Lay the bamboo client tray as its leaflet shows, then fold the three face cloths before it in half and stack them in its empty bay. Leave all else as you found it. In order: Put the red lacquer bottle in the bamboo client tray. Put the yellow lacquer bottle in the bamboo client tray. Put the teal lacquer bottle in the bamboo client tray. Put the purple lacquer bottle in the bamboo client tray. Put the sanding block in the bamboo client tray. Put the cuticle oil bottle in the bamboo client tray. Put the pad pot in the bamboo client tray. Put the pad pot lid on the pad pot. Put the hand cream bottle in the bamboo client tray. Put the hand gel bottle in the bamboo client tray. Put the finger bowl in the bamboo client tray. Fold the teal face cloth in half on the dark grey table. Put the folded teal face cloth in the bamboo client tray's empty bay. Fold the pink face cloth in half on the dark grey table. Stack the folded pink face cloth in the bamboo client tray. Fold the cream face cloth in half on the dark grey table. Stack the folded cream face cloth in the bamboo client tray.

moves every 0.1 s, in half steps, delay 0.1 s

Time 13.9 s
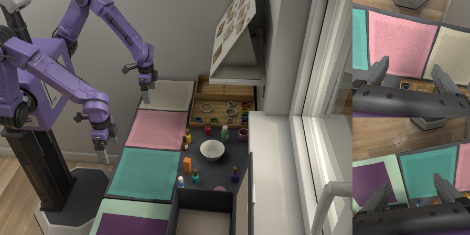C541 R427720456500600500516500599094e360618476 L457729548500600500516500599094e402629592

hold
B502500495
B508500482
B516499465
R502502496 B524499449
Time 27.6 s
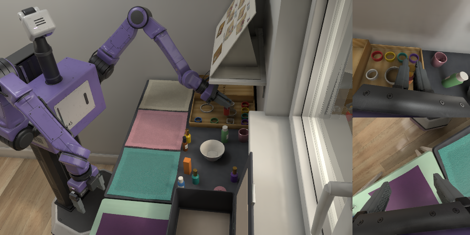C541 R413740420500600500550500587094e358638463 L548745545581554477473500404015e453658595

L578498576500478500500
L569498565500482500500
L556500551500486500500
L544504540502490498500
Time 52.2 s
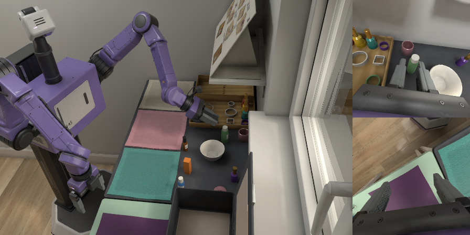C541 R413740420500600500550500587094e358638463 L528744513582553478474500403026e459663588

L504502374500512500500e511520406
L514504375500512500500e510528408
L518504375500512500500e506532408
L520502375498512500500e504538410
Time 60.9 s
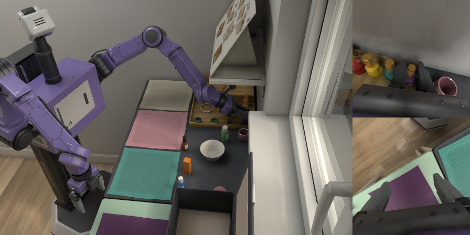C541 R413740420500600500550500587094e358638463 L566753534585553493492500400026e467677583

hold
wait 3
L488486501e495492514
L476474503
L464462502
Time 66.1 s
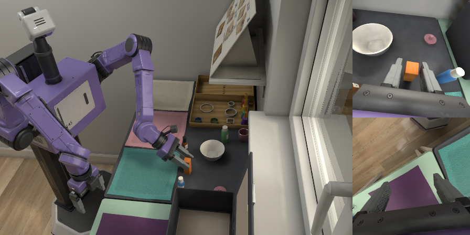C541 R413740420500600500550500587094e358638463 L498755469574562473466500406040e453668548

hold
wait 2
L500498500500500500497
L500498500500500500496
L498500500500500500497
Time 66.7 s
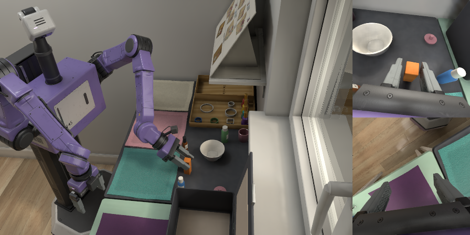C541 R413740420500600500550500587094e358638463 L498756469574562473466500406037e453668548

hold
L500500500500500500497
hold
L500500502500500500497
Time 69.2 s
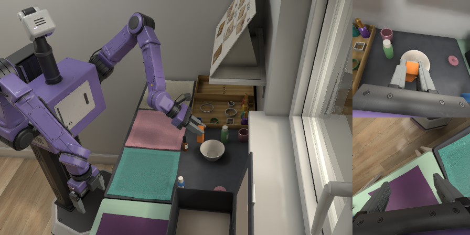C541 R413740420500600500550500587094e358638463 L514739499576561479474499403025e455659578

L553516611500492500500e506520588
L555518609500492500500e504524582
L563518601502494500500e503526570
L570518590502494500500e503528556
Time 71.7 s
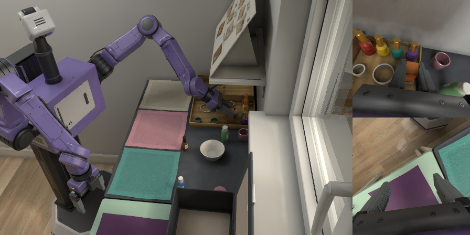C541 R413740420500600500550500587094e358638463 L550752537578562486483499401025e462672599

L498510500
hold
hold
hold
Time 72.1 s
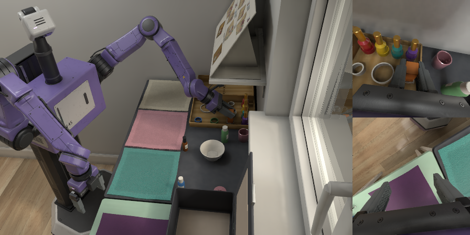C541 R413740420500600500550500587094e358638463 L550754537578561486483499401025e463673598

hold
L500502500500500500510
hold
hold
hold
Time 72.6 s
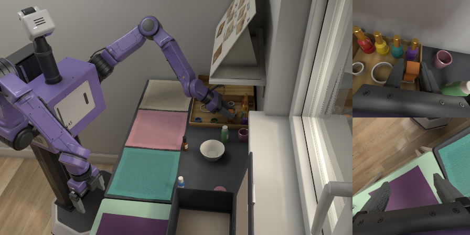C541 R413740420500600500550500587094e358638463 L549754537578561486483500401035e463673598

hold
L500500500
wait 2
L488486501e493496512
L476474505e485488521
L466464504e479480527
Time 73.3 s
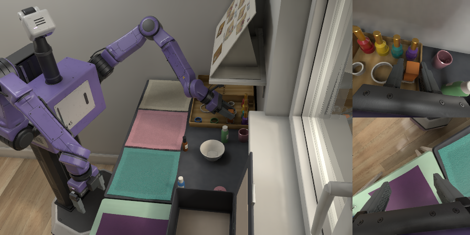C541 R413740420500600500550500587094e358638463 L549754537578561486483500401035e463673599

L458464502e477478525
L447470487500502500500e479478517
L433480471500506500500e484482509
L418488454500508498500e488482499
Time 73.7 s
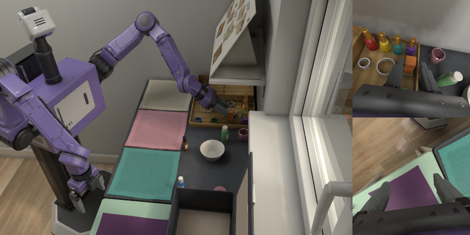C541 R413740420500600500550500587094e358638463 L542748537578561486483499402035e459670604

L407492443500510496500e490482492
L399494437500510496500e493480482
L395494435498512498500e493478474
L395496435498512498500e496478466
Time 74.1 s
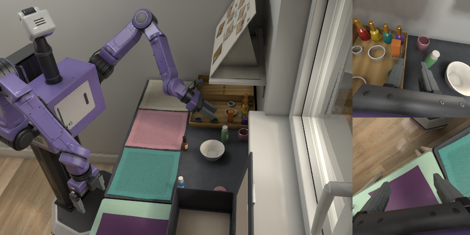C541 R413740420500600500550500587094e358638463 L526746527578560482477500403035e457666603

L395496435498512498500e496476458
L395496435500510496500e496476450
L397496435500510496500
L403496441500510496500
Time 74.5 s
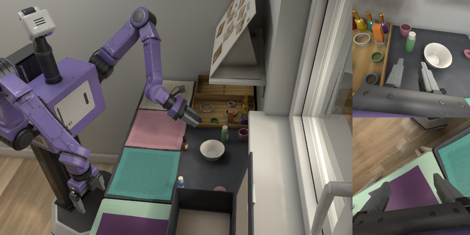C541 R413740420500600500550500587094e358638463 L507745516578558475470499405035e456662595

L415498446500510498500
L440508453500508498500
L470520458498506500500
L501528470498504500500e520520467
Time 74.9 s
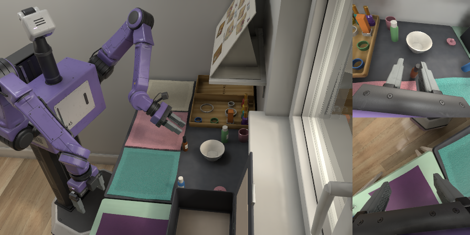C541 R413740420500600500550500587094e358638463 L491744505578556471465500406035e454658584

L521532479
L529530487
L524526491
L520522493
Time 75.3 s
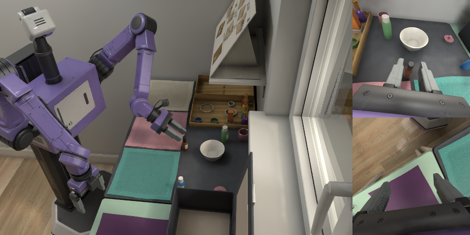C541 R413740420500600500550500587094e358638463 L493750501577556470464500407035e458662578

L518518493
L512512497
L506506498
hold
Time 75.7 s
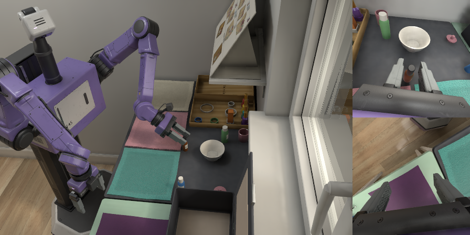C541 R413740420500600500550500587094e358638463 L496753500577556469463500407035e459664576

L500500500
hold
L500500500500500500497
hold
L500500500500500500497
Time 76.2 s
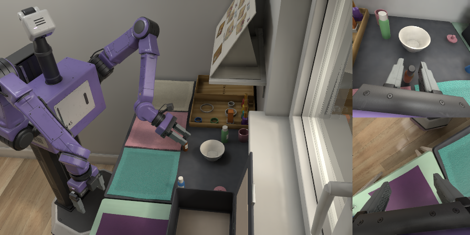C541 R413740420500600500550500587094e358638463 L496754499577556469463500407032e460664576

hold
L500498498500500500497
hold
L500498500500500500497
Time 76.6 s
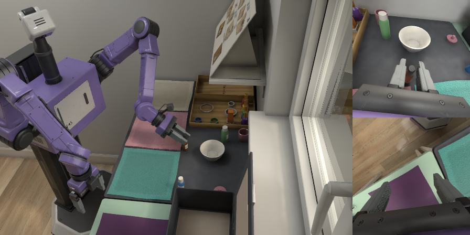C541 R413740420500600500550500587094e358638463 L496754499577556469463500407026e460664576

hold
L500500500500500500497
hold
L498500500500500500497
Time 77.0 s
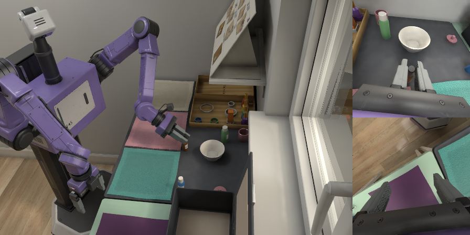C541 R413740420500600500550500587094e358638463 L496753499577556469463500407020e460664576

hold
L500500500500500500497
L500500500
L500500500500500500497
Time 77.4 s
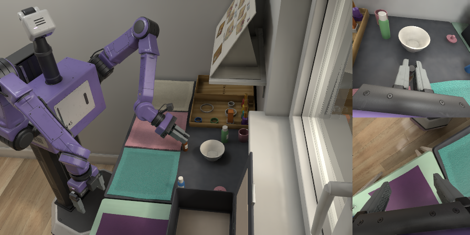C541 R413740420500600500550500587094e358638463 L496753499577556469463500407014e460664576

hold
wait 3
L500482500
L502464502e489484521
L509448510500498500500e484478535
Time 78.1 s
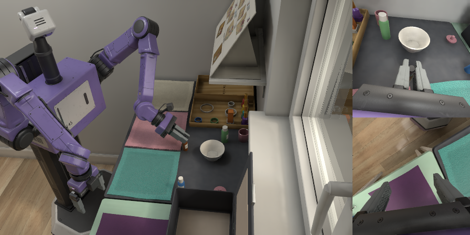C541 R413740420500600500550500587094e358638463 L496752499577556469463500407014e459664576

L521448525500494500500e484480543
L542464550500486500500e488488549
L558482575500478500500e493498552
L572496592500472500500e497506554
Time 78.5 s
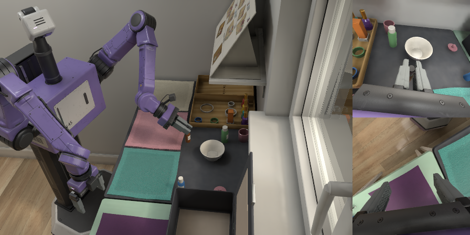C541 R413740420500600500550500587094e358638463 L501744505578556473468500405014e457660584

L577498598500470500500e497510554
L579500600500470500500e497512552
L577500600500470500500e498512548
L577500602500470500500e498512542
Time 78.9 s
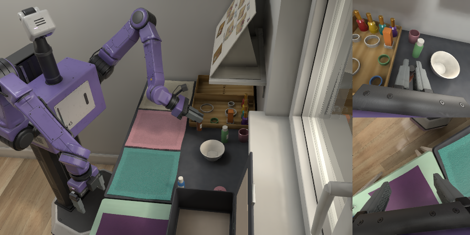C541 R413740420500600500550500587094e358638463 L515744523582556488486499401014e456662594

L577500602500470498500e498514538
L577500600500470498500e498514534
L575498600502470500500e501516530
L575498600500470500500
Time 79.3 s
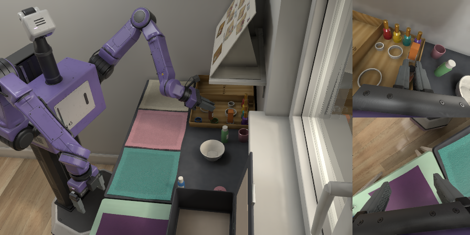C541 R413740420500600500550500587094e358638463 L529744541583556503504499400014e456664601

L573498598500470500500
L570500592500472498500e505514514
L562498581502476498500e508516510
L551502567502480500500
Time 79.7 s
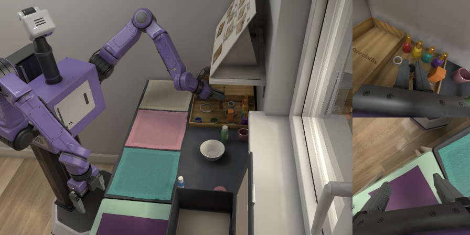C541 R413740420500600500550500587094e358638463 L542744558581556518522499402014e456667605

L542502550500484500500
L536506536500488500500
L533508526500490500500
L531510520500492500500
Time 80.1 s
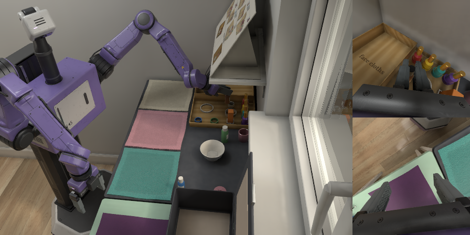C541 R413740420500600500550500587094e358638463 L550745567579556526531499405014e458669606

L527510515500494500500
L517506511500496500500
hold
hold
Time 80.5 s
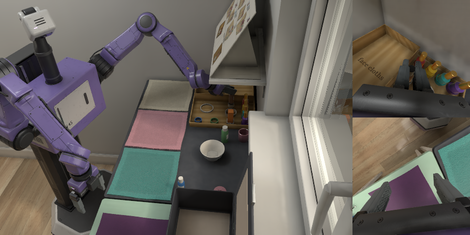C541 R413740420500600500550500587094e358638463 L555746570578556529535500406014e460671603

hold
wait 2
L500504498
L500508498
L500512498
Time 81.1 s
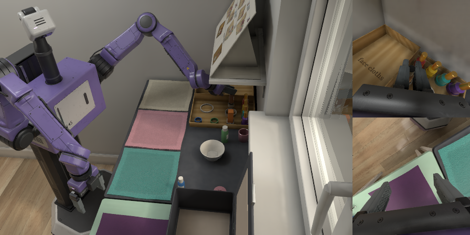C541 R413740420500600500550500587094e358638463 L555747570578556529535500406014e460671603

L500514500
L498516500
L498516500e506510500
L498516500e506512500
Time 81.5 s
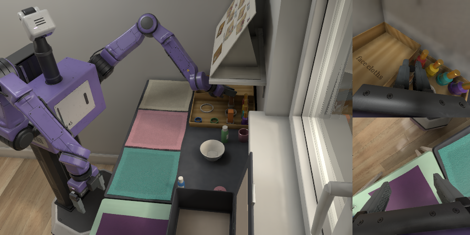C541 R413740420500600500550500587094e358638463 L555749570578556529535500406014e461672602

L500514500
L500510500
hold
hold
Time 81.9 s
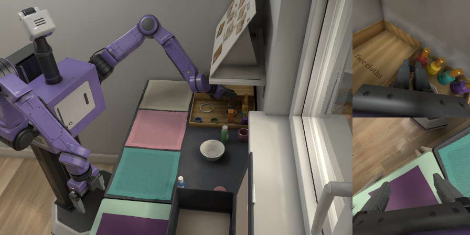C541 R413740420500600500550500587094e357638463 L554751570578556529535500406014e462673602

L500502500500500500500
hold
L500502500500500500514
hold
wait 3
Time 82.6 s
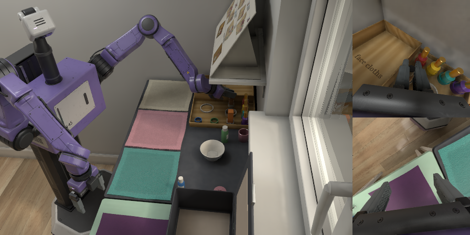C541 R413740420500600500550500587094e358638463 L554751570578556529535500406014e462673602

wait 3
L500500500
hold
Le497482480
Le494466456
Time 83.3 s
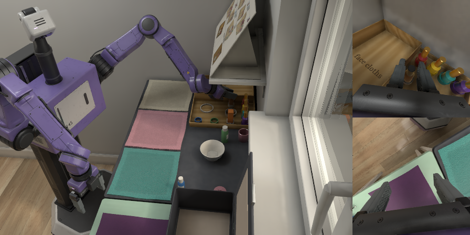C541 R413740420500600500550500587094e357638463 L555752570578556529535500406028e462673602

Le491456437
Le489458431
Le487464431
hold
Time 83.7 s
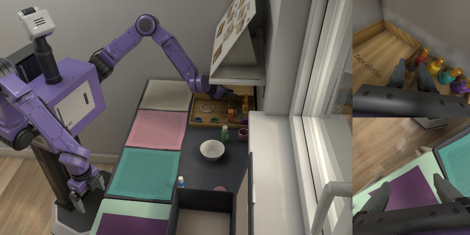C541 R413740420500600500550500587094e358638463 L555752570578556529535500406028e460667593

hold
hold
hold
L488488495500500500528
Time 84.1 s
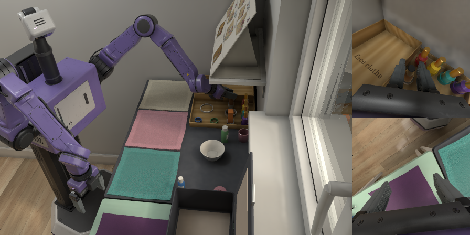C541 R413740420500600500550500587094e358638463 L554752570578556529535500406028e459664587

L476476491
L467466486
L461466482
L454476468500502502500
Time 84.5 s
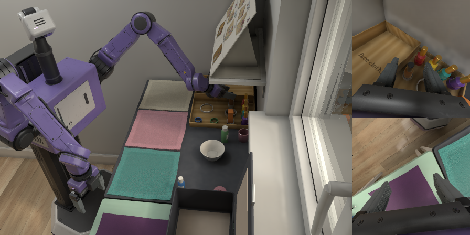C541 R413740420500600500550500587094e358638463 L550748568578556529535500406056e457661587

L446486451500504502500
L435494433500506502500
L426500418500506502500e480478461
L420502410500508502500e480480455
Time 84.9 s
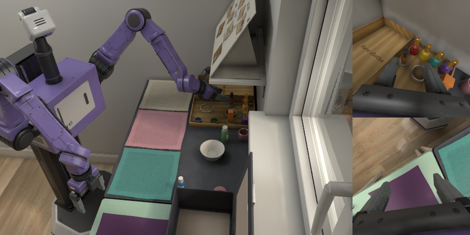C541 R413740420500600500550500587094e358638463 L540745559578556526532500405056e452656584

L421504404500508502500e482484451
L431502400500506502500e483488443
L443500393498504504500e485496435
L460496386498500506500e491504431
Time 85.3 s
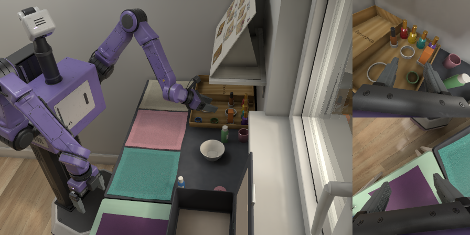C541 R413740420500600500550500587094e358638463 L526745541579557523528500404056e448652575

L474492381498498508500e497512430
L484490379498498508500e501520430
L492490379498498508500e503528432
L496490382498496508500e505534432
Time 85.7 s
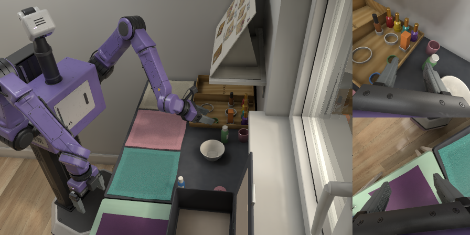C541 R413740420500600500550500587094e358638463 L522744520576561523529500404056e447654562

L502490384498496508500e509542434
L523494403496494508500e521552445
L548500424496492510500
L572506455494490510500
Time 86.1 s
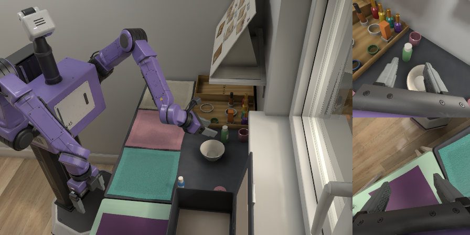C541 R413740420500600500550500587094e358638463 L523742500572565525533500405056e449661550

L585508476493488512500
L591510490494488510500
L590510494496488510500
L582512500496490508500
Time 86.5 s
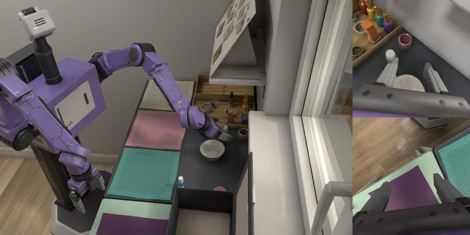C541 R413740420500600500550500587094e357638463 L538744495565571528540500408056e456675545

L572512506496492508500
L555514519496492506500
L543514528498494506500
L532516534498494504500
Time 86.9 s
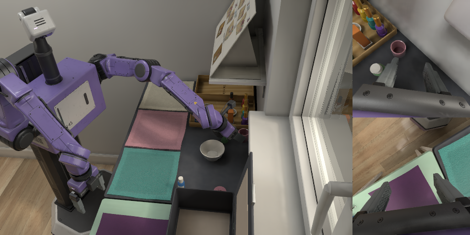C541 R413740420500600500550500587094e357638463 L550747496559575530545500411056e460691540

L526518537498494504500
L522520537496494504500
L520520537496494506500
L520520537496494506500
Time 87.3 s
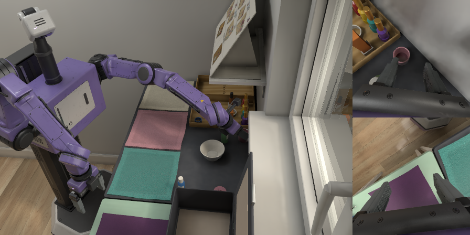C541 R413740420500600500550500587094e357638463 L554750503555578530549500413056e462696541

L522518537498494506500
L520518533498496504500
L517516529498496504500
L509510518
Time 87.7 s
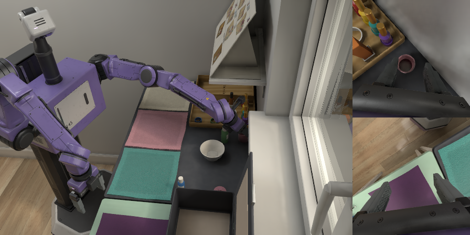C541 R413740420500600500550500587094e358638463 L558754509551580531551500414056e464700543

hold
hold
hold
L502502504
L502508510
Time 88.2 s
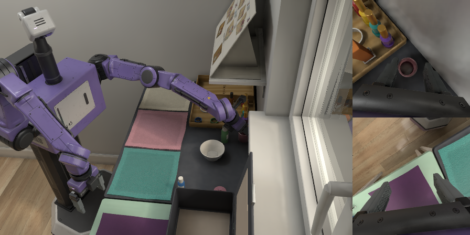C541 R413740420500600500550500587094e358638463 L559755511550581531552500415056e464701544

L503512512
L504514510
L504516508
L504518506
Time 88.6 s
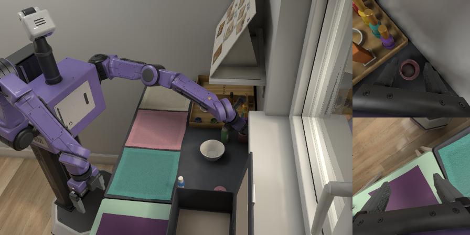C541 R413740420500600500550500587094e358638463 L560757513550581531552500415056e465701545

L506518504
L506518502
hold
L500506500
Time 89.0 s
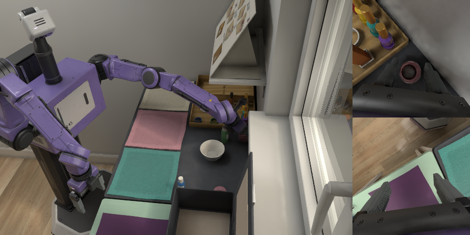C541 R413740420500600500550500587094e358638463 L561760514550581531552500415056e465704545

hold
hold
hold
L500500500500500500496
hold
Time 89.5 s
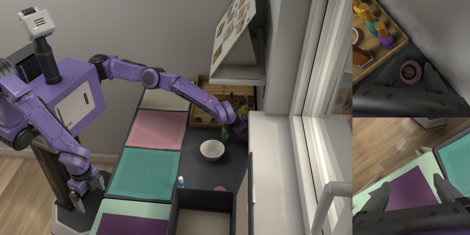C541 R413740420500600500550500587094e358638463 L561760514550581531552500415056e465704545

L500498500500500500496
hold
L500500500500500500496
hold
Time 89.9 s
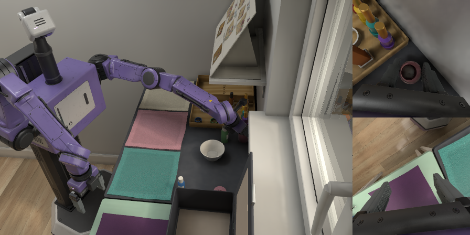C541 R413740420500600500550500587094e358638463 L561760514550581531552500415048e465704545

L500500500500500500496
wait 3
L500486496
L498472490
L491460478
